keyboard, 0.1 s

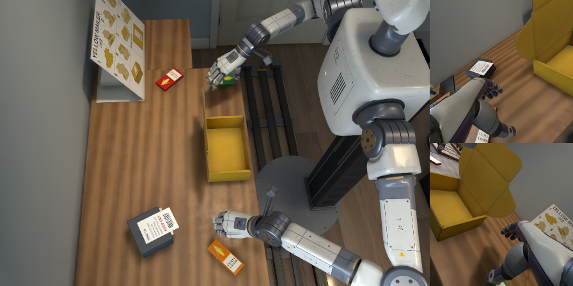R 92 1133 871, -14 99 -10, -84 -17 -52, 91, tips 15 -6 124, 21 100 126, 4 100 126, -12 99 121, -28 100 105. L 121 1149 338, 6 97 23, 99 -3 -16, 78, tips 15 -1 125, 21 -94 126, 3 -93 125, -12 -94 121, -28 -95 107. Camera 1256, 4 88 47, 100 -5 0

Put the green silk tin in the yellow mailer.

R> f1 w10 i1 q4 l1 L> a4 f1 s9 k2 q7
